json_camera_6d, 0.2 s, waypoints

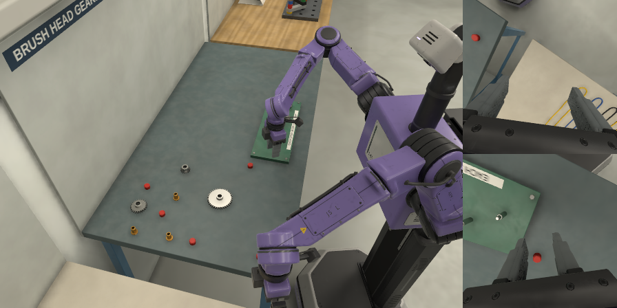R 162 -16 1380, 1 69 72, 31 68 -66, 40. L 91 328 832, 1 71 71, 14 70 -70, 94. Base. Camera 1063, -1 -70 -71
{"right": {"position": [0.162, -0.016, 1.380], "rotation": [0.951, -0.231, 0.204, 0.308, 0.681, -0.664], "gripper": 0.040}, "left": {"position": [0.091, 0.328, 0.832], "rotation": [0.991, -0.105, 0.088, 0.137, 0.701, -0.700], "gripper": 0.094}, "base": [0.000, 0.000, 0.000]}

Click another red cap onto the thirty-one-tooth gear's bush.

{"right": {"position": [0.150, 0.029, 1.336], "rotation": [0.958, -0.209, 0.196, 0.286, 0.677, -0.678], "gripper": 0.040}, "left": {"position": [0.091, 0.328, 0.832], "rotation": [0.991, -0.106, 0.087, 0.137, 0.702, -0.699], "gripper": 0.094}, "base": [0.000, 0.000, 0.000]}
